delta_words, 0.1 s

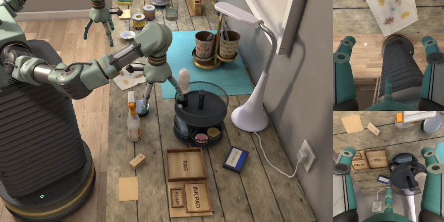R -28 777 886, 0 100 0, 55 0 84, 142, tips 0 -82 147, 71 41 147, -71 41 147. L -294 840 1382, 0 100 0, 57 0 -82, 142, tips 0 82 147, 71 -41 147, -71 -41 147. Base. Camera 1065, 0 69 72, 100 0 0

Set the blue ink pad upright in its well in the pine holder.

R away 1 tipaway 0t500500500i500500500m500500500 L away 1 tipaway 0 B500445510
